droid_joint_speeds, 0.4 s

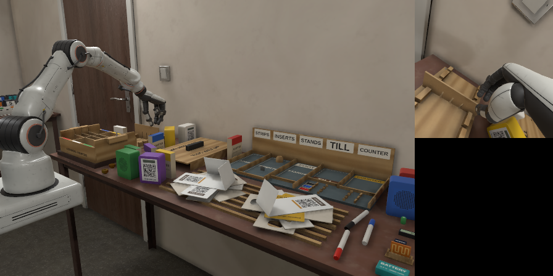R joints -21 40 72 -37 36 32, 823 260 119, 8 0 -100, 100 -1 8, 17, tips 21 47 176, 34 85 178, 9 85 178, -14 57 94, -30 55 85. Torso joints 472. Base. Camera -315 -1089 470, 74 63 -25, 64 -77 -2

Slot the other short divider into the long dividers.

[0.00, 0.01, 0.02, -0.02, -0.04, 0.04, 0.88, 0.000, 0.000, 0.000, 0.000, 0.000, 0.000, 0.000, 0.000, 0.000, 0.000, 0.000, 0.000, 0.000, 0.000, 0.000, 0.000, 0.000, 0.000, 0.000]
